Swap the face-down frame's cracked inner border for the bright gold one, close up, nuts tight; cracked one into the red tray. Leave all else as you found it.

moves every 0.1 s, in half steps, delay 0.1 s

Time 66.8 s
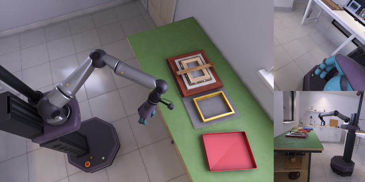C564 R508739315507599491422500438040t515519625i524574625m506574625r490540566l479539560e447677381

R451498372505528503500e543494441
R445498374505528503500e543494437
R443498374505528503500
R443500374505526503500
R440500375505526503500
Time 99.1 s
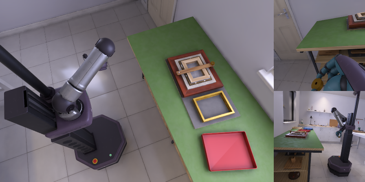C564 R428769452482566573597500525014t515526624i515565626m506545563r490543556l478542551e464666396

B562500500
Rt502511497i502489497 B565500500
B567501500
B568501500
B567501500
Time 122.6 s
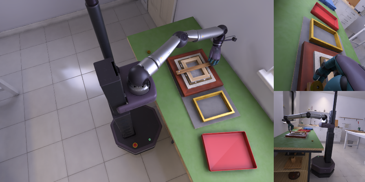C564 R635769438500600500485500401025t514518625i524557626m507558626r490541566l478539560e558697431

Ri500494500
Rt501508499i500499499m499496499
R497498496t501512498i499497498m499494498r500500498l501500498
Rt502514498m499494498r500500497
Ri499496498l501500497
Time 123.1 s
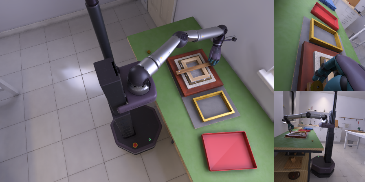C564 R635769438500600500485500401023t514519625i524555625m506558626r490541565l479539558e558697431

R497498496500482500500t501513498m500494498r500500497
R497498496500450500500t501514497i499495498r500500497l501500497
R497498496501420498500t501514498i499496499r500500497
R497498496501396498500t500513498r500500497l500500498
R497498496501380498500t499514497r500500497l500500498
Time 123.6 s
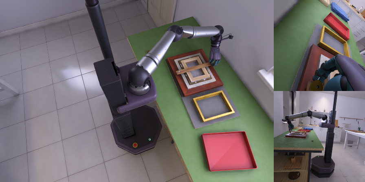C564 R636769439500600501524501403022t516519625i524556626m506558626r490540560l479539555e546688440

R496498494498370499500t498515497i498494497m500494497l500500498
R495498493498368499500t497516497i498493497r500501497l500501498
R493498492498368499500t496515497
R492500489498368499500m499495498l500501499
R492500489499378497500t495514497r499501499l500501499
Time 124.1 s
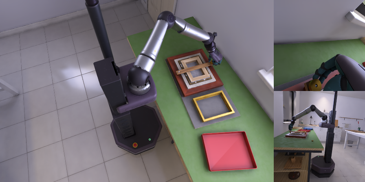C564 R636769439499600500593501464022t518521625i525559626m507557625r491541557l479541552e537665439

R492500489501388498500
R494500495501398498500t498511498m500498500r499501499l500501499
R493498501502404501500t502506499m500499499r500501499
R491498504502408501500t503502500m500499499
R491496504504410502500r500501500
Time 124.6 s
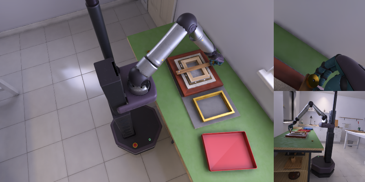C564 R636770437499600498592501538011t513532623i524564627m506552623r490543556l478542551e560649403

R493494505504408500500e599550270
R495492502504404500500e584586276
R496492500504396500500e572622296
R496490498504384502500
R498490495504376502500
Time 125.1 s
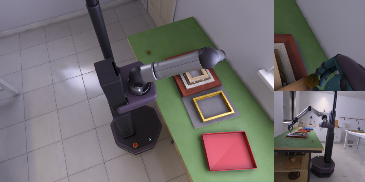C564 R635769439501600498543502590011t514531623i524563627m506552623r490543556l478542551e577665361

R498492490505370503500t502504499i498486496
R497494487505368503500
R496498489503368504500t501505499i499487497m500497500
R494498490503390504500i499488497
R494498490501432503500t500503499i499490497m500497500
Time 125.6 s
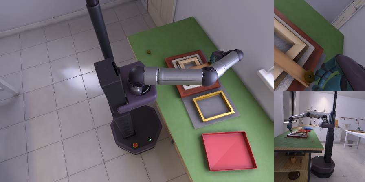C564 R636768440501600500453501588001t516536622i523554626m506550623r490543556l478542551e583692365

Rt500503500i499491498m500497500
R496498487499490502500i500495499
Rt500503500m500498500
Rt500504499i500496498m500498499
Rt500497501i501500500m500501501
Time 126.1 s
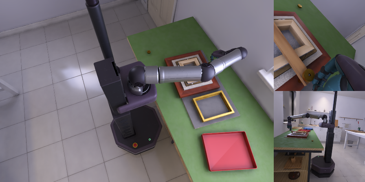C564 R636768439501600500441500581000t516538622i523548624m506547623r490543556l478542551e584694370

R497498496500500500500t500497501r500499501l501499502
Ri500501500r500499503
R497498496r500499503l501499503
hold
Rr500500502
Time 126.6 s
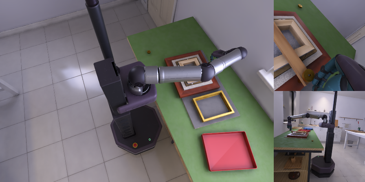C564 R636768439501600501441500581000t515535623i523547624m506548624r490542559l479541554e584695370

R499498497m500501500l500500501
R503496499t500496500i501508502m501508501r500500502l500500502
R504490500t500489501i503519502m501519502r500498503l501498503
R504480502t500486501i502522501m500524501r500499504l500498503
R502472501500510500500t500489501i502522500r500498503l500499504
R502464501500544500500i499512499r500500502l500500502
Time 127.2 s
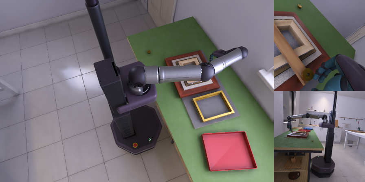C564 R636767439501600500442500581029t515524624i525566626m506569626r490540564l479539557e584694371

R499464497499582502500t500497500i499505500r500500502
R494474495499608502500l500500501
R488486492501618503500
R485496495502620501500
R485500495502620501500
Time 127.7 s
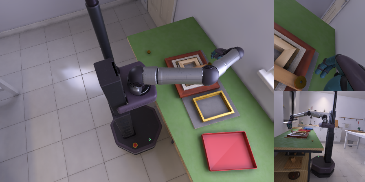C564 R636762439500600499502501600040t515519624i524575625m506574625r490540566l478539560e579674355

R483502494501614498500
R486502493501608498500
R488498492499600497500
R493494492499592497500
R495492493499586497500
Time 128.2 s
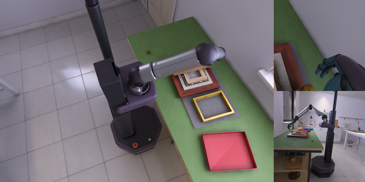C564 R632763438498600499573502568040t515519624i524575625m506574625r490540566l478539560e566647381

R495492493499584497500
R494490495499584497500e393498694
R495490497498584495500e393522679
R493492496497594496500e391548671
R492494494497606496500
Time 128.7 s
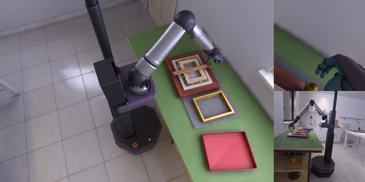C564 R631763437498600501599502512040t515519624i524575625m506574625r490540566l478539560e545646419

R490492497497616496500
R487492498497618496500
R489494499496620498500
R491496500498620499500
R496498500497622501500
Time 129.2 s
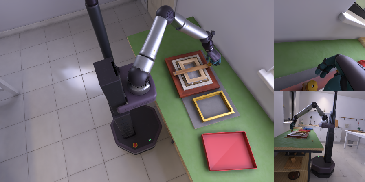C564 R629762436500600501574501433040t515519624i524575625m506574625r490540566l478539560e533665441

R495500502497622501500
R496500500497620501500
R496500500499618502500
R496498498499588502500
R495498497498550504500
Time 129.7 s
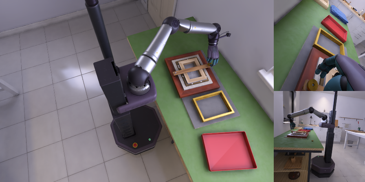C564 R629762437501600500495500400040t515519624i524575625m506574625r490540566l478539560e549683437

R495498497
hold
R498500499502500501500
hold
R499498497
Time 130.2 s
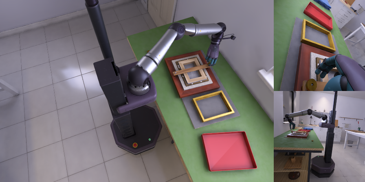C564 R629762437500600500481500402040t515519624i524575625m506574625r490540566l478539560e552685435

hold
hold
R497514496
R496528494
R495538493
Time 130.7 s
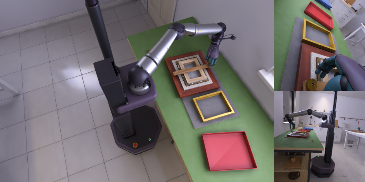C564 R629763436500600500482500402040t515519624i524575625m506574625r490540566l478539560e552686435

R496534496
R497522496
hold
hold
hold
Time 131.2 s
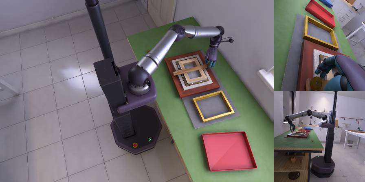C564 R629769436500600500482500402040t515519624i524575625m506574625r490540566l478539560e552688435

Rt500505500i500495500m500495500
hold
Rt500505500i500495500m500495500
Rt500504500i500495500m500495500
Rt500504500i500495500m500495500
Rt500501500i500495500m500495500
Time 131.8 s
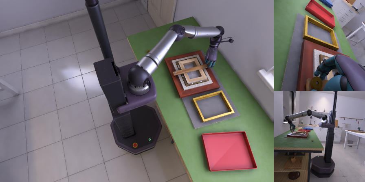C564 R629769436500600500482500402027t515525624i524567625m506567625r490540566l478539560e552688435

Rt500499500i500494500m500495500
Rt500504499i499498499m500499499
Rt501512497i499496498m500497498r500500498l501501498
Rt501519495i498493497m500494497r500500497
R498498499500494500500t502519495i499491498m500492497l501500497
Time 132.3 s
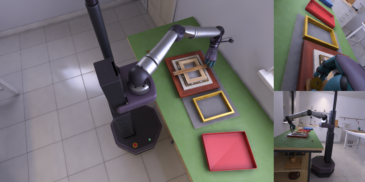C564 R629769436500600500482500402023t515526624i524565625m506564625r490540565l479539559e552688435

R499498497500458500500r500500497l501500497
R499498497501416498500i499490497r500500497
R497498496501384498500r500500497l500500498
R499498497501372498500r500500497l500500498
R499498497500368500500
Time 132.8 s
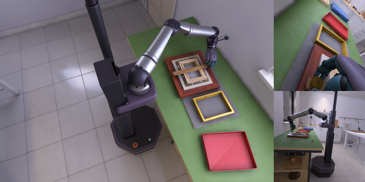C564 R629769436500600501529501404022t515527624i524565625m506564625r490540561l479539555e538676442

R499498497500366500500r500501497l500501498
R498498499499368497500
R496498498501370498500
R496500498501376498500r499501499l500501498
R496500498501382498500
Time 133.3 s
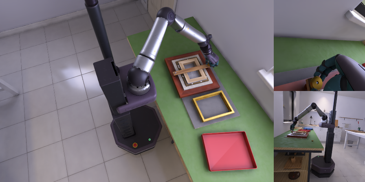C564 R629769435499600500596501471022t516527624i524565625m506563625r490541557l479540553e538655432

R496500500503394499500
R496500500503406499500r500501499l500501499
R495500502502416501500
R493500501502420501500
R493500501504422502500
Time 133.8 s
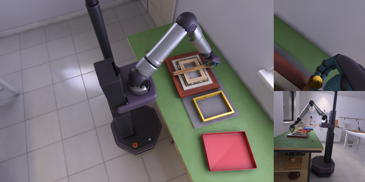C564 R629769436500600499590501543022t515529624i524566625m506565625r490542556l478542551e560645397

R494500499504424502500
R496498500504426502500t504515496m500489496r500501500e578600279
R498498499504422502500e562632303
R498496499504414502500
R498496499504404502500
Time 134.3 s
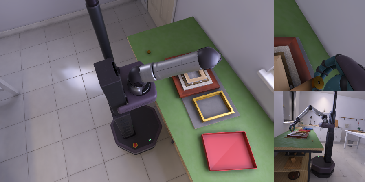C564 R629769436501600498552501585021t514528624i524565625m506566625r490543556l478542551e576665354

R496496498504392502500
R496496498503380504500
R495496497503372504500
R495496497503368504500
R495496497503368504500
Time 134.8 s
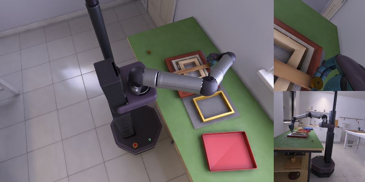C564 R629769436501600499471502596021t516528624i524564625m506564625r490543556l478542551e582694352

R495496497503376504500
R494496499501412503500
hold
R495496497499484502500t500518495i498492498m500492497
hold
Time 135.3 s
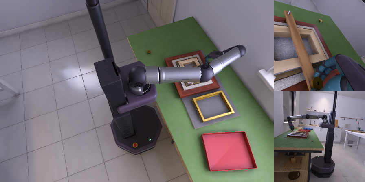C564 R629769436500600500417500556021t517527624i524564625m506563625r490543556l478542551e584700373

hold
hold
R496498498500500500500
hold
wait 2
R496498498500508500500t500511497i499496499m500495498
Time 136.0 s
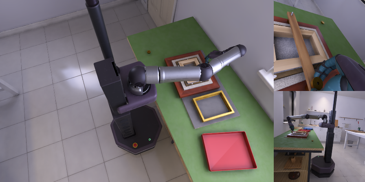C564 R629769436500600501416499555022t516527624i524564625m506564625r490543556l478542551e584700374

R495498497498522499500t500502500i500499500m500499500
R495498497498558499500t500498500i500502500m500502500
R497498496497594501500t500497500i500504500m500504500
R497498496500622500500t501496500i500507500m500508500r500499501l500499501e486456360
R497498496500632500500t500496500r500500503
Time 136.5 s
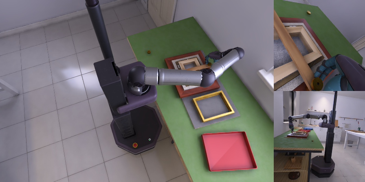C564 R629769436500600499449501586030t516523625i524568625m506568625r490543556l478542551e583695357

R497498496502636501500t500498500m500504500r500498506l501498505
R496498498503634499500t499500500r500499504l501499504
R496502498503624499500r500497504l501499506
R495502497503612499500r500498503
R496502496503602499500r500499503l500499504
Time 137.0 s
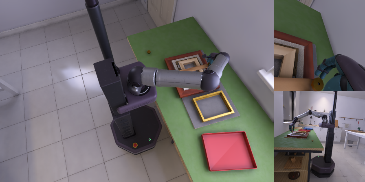C564 R628769437499600499538502592036t515521625i524571625m506572625r490540563l479540558e577669351

R498500495501594498500r500500502l500500502
R502496492501586498500l500500501
R504492493499582497500r500501501
R503492495500582496500t504501500
R502492496500584496500t506501500
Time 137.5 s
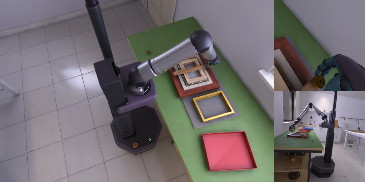C564 R628770436498600499585502552036t508521624i524571625m506572626r490540565l478539559e563646391

R502492496500584496500t509501500r500500501
R502492501499592497500t512501500
R500492504499604497500t514501501e374572692
R500490509500618496500t516500501e376600675
R500490513500626496500t517499501
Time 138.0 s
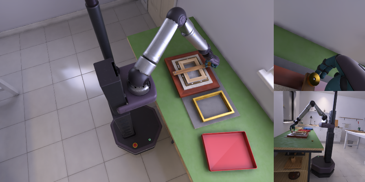C564 R628769434497600500599503484033t511524624i524572625m506572626r490540566l478539559e540654431

R499492511498632495500t513498500
R500494500497636496500t498499500
R500494496496636498500t493499500
R501496494498636499500t492500500
R501498494498636499500t495500500
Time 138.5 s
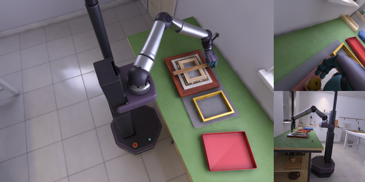C564 R628768437500600501542501409036t516521624i524572625m506572626r490540566l478539559e535678445

R499500493497636501500t497501500
R498498490497618501500
R498498490497578501500
R498496490t501501500
Rt502502500
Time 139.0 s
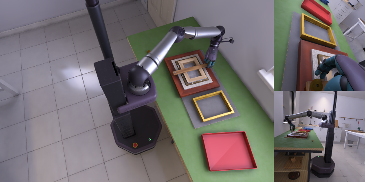C564 R628769437500600500471500404037t513520624i524572625m506572626r490540566l478539559e554692435

hold
Rt502503500
Rt503504500
R500498500
R499498506t503505500
R499498506t503505499
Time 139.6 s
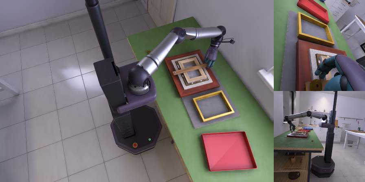C564 R628768437500600500470500405037t514520625i524572625m506572626r490540566l478539559e554692434

R498498504
hold
hold
R499498497502500501500
hold
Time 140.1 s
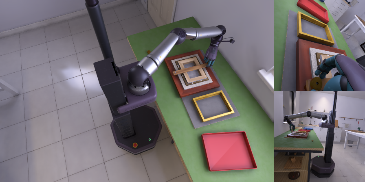C564 R628768438500600500470500405033t516524624i524572625m506572626r490540566l478539559e555693434

Rt500500501
Rt499499500i500495500m500495500
Rt499498500
Ri500495500m500495500
Ri500495500m500494500
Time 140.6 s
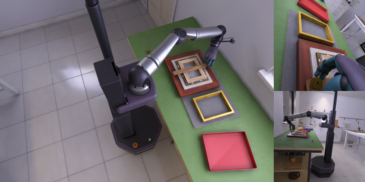C564 R628768438500600500470500405030t515522624i524567625m506567626r490540566l478539559e555693433

Ri500495500m500495500
Ri500495500m500494500
Rt500502500i500498499m500499499
Rt500508499i499497499m500497498r500500498l500500499
Rt501514497i499494498m500494497r500500497l501500497
Rt501518495i498491497m500491496
R499498497500484500500t501516496i498490497r500500497
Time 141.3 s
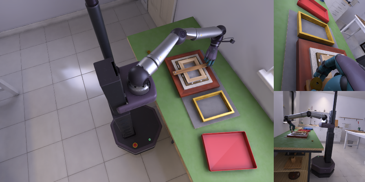C564 R628768438500600500470500405023t515525624i524564625m506563625r490540564l479539558e555693433

R499498497501444498500t501515497i498489497m499490497r500500497l500500498
R499498497501404498500t501511498i499491498m499492498l500500498
R498498499501378498500t502514497i499490497m500491497r500500497l500501498
R498498499500368500500t502516496i499489497m500491496l501501498e390424549
R498498499498364499500r500501497l500501498
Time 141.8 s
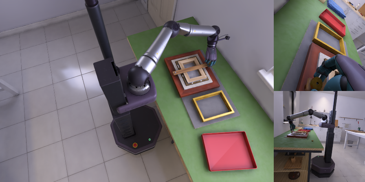C564 R628768438500600501523501403022t515525624i524564626m506563625r490540560l479540554e538681444

R498498499499364497500l500501498
R498498499499368497500r500501498l500500498
R496500498501376498500
R496500500501390498500r499501499l500501499
R494500499501402498500
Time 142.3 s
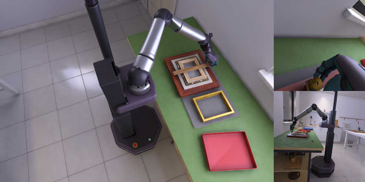C564 R629768438499600500593501463022t516525624i524563626m506562625r491541557l479541552e534660438

R494500499501414498500
R494500499501422498500t500517495i498489496m500492497r500501499
R494500499500430500500
R494500499502434501500
R494500499502440501500
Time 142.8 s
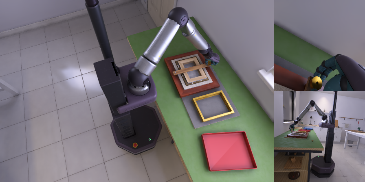C564 R629768438500600499597500523021t515527624i524564626m506562625r490542556l478542551e551647413

R494500499502442501500
R492500498502444501500
R492500498502446501500t502515496i498487496
R492500498502446501500
R492500498501446503500
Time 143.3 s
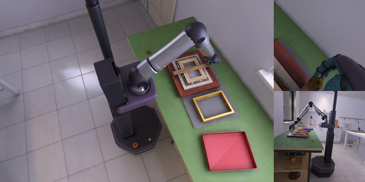C564 R629768438500600499580500560022t514527624i525564626m506563625r490542556l478542551e566648383

R492500498501446503500
R493500496502446501500
R495500497502446501500
R495498497502440501500
R495498497501430503500
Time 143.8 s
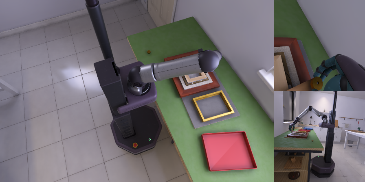C564 R629768438501600499550500586022t514527624i525564625m506564625r490542556l478542551e576665355

R495498497501414503500t504515496m500489496
R496498496502394501500
R496498496504378502500
R494498495504368502500e529612575
R494498495501364503500e524584620
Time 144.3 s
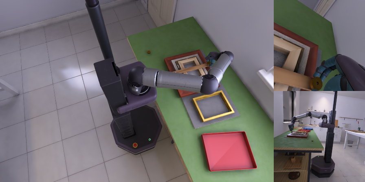C564 R629768438501600499481501598022t515526624i525563625m506563625r490542556l478542551e582692351

R494498495501366503500e514564657
R494498495501386503500t503511497i497490497m500493497r500501499
R494498495501426503500t503510498i497491497
hold
Rt502513497
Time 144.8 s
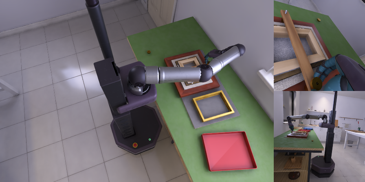C564 R628768439500600501416499554023t516525624i523563625m506562625r490543556l478542551e583701376

Rt502515496i499490497m500493497
Rt503517496m500492497
R497498496500500500500t503518496i499489497
hold
Rm500491496
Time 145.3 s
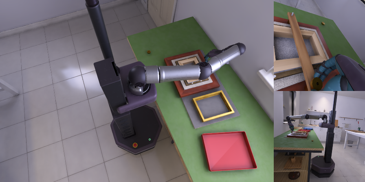C564 R628768438500600501415499552022t515525624i524563626m506563625r490543556l478542551e583701377

hold
Rt503516495
R497498496500506500500t501508498i499495498m500496498
R498498495498512499500t500499500i500501500m500501500
R499498493498540499500t500498500i500503500m500503500
R499498493498576499500t500496500i500504500m500504500
R498498495500610500500t500494500i500508500m500508500r500498502l500499502
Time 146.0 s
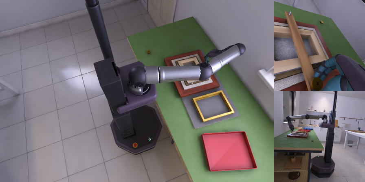C564 R628768438500600500422500562027t515523624i524565626m506566626r490543556l478542551e584699369

R497498496500628500500t500498500i500508500m500508500r500499504e481454351
R496496498502634501500t500501500i500504500r500498507l501498506
R495496502503634499500m500501500l500499503
R493496501504624500500r500499503
R493498501504608500500i500499500m500498500r500500502l500500502
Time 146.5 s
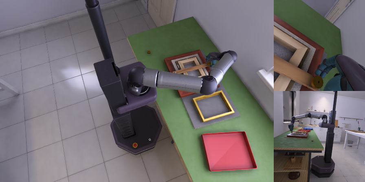C564 R629769438500600498502502600037t515521624i524573626m506573626r490541562l478540556e579682347

R494498499504588500500r500500502
R496498498503572499500r500500502
R496498498501562498500r500500502l500500502
R496498498501556498500
R498496499501554498500
